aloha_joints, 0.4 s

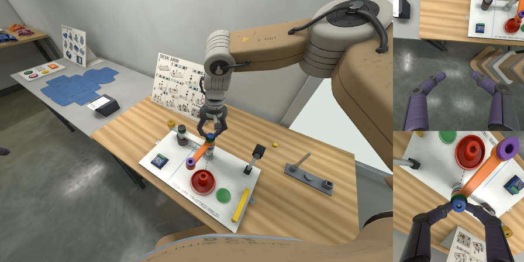R joints 107 10 -113 82 -72 19 82, 435 -150 996, 0 0 -100, 19 98 -1, 21, tips 0 -18 145, 0 19 146. L joints 150 61 -118 115 -84 32 -166, 358 358 1189, 23 -19 -95, -64 -77 0, 50, tips 0 34 146, 0 -33 147. Torso joints 563. Base. Head -13 49. Camera 95 -15 1430, 64 -15 -75, -22 -98 0
[2.625, 1.059, -2.064, 2.000, -1.469, 0.551, -2.902, 0.40, 0.000, 0.034, 0.146, 0.000, -0.033, 0.147, 1.868, 0.179, -1.979, 1.426, -1.262, 0.330, 1.427, 0.16, 0.000, -0.018, 0.145, 0.000, 0.019, 0.146, 0.563, 0.000, 0.000, 0.000, -0.222, 0.849]

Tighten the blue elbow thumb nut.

[2.626, 1.057, -2.064, 1.997, -1.471, 0.552, -2.904, 0.40, 0.000, 0.034, 0.146, 0.000, -0.033, 0.147, 1.888, 0.171, -2.010, 1.434, -1.234, 0.349, 1.521, 0.05, 0.000, 0.005, 0.135, 0.000, -0.017, 0.127, 0.562, 0.000, 0.000, 0.000, -0.221, 0.849]
